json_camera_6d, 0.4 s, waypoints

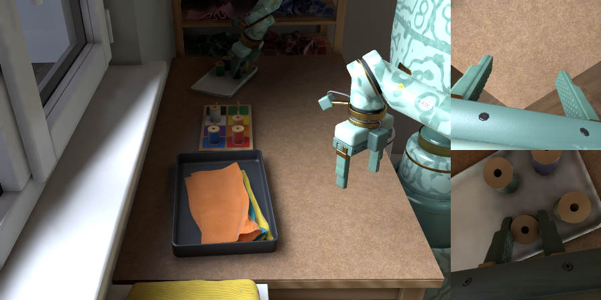R 37 -265 1664, -32 61 73, 63 -43 64, 30. L 264 46 997, 4 84 54, 82 -33 46, 80. Base. Camera 715, -3 -84 -54
{"right": {"position": [0.037, -0.265, 1.664], "rotation": [-0.704, -0.665, 0.248, 0.634, -0.433, 0.641], "gripper": 0.030}, "left": {"position": [0.264, 0.046, 0.997], "rotation": [-0.569, -0.428, 0.702, 0.822, -0.332, 0.463], "gripper": 0.080}, "base": [0.000, 0.000, 0.000]}

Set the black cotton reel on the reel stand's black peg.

{"right": {"position": [0.036, -0.267, 1.662], "rotation": [-0.705, -0.665, 0.247, 0.634, -0.434, 0.640], "gripper": 0.025}, "left": {"position": [0.264, 0.046, 0.997], "rotation": [-0.569, -0.428, 0.702, 0.822, -0.332, 0.463], "gripper": 0.080}, "base": [0.000, 0.000, 0.000]}
